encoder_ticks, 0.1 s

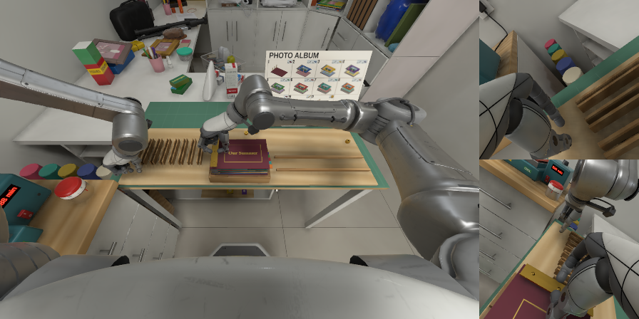R joints 67 38 -65 124 79 -56 7, 461 85 104, -9 9 -99, -2 100 9, 5, tips 17 36 123, 19 67 124, 7 47 74, -11 45 66. L joints 99 71 -124 123 -107 84 -19, 431 387 34, 0 0 -100, 0 -100 0, 5, tips 16 -35 134, 17 -65 136, 7 -47 80, -11 -44 71. Torso joints 617. Base. Head 0 55. Camera 128 1 537, 57 0 -82, 0 -100 0
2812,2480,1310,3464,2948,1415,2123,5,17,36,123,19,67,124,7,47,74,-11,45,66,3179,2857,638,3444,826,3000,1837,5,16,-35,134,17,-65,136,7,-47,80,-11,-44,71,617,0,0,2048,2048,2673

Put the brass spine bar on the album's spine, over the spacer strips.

2811,2481,1310,3466,2947,1415,2126,0,17,39,122,19,64,123,7,47,73,-11,45,65,3179,2857,638,3444,826,3000,1837,5,16,-35,134,17,-66,135,7,-47,80,-11,-44,71,617,0,0,2048,2047,2672
